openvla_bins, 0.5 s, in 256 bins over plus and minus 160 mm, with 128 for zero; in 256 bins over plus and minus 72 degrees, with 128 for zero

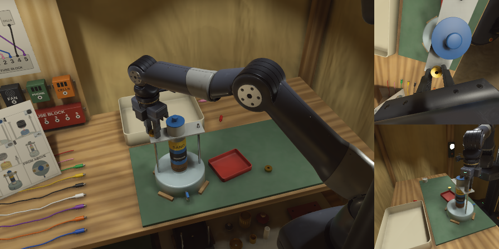R -107 24 1078, 5 77 64, 75 40 -53, 26. Base. Camera 1761, -5 -77 -64

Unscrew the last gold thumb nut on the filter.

129 128 128 123 47 60 48 128 128 128
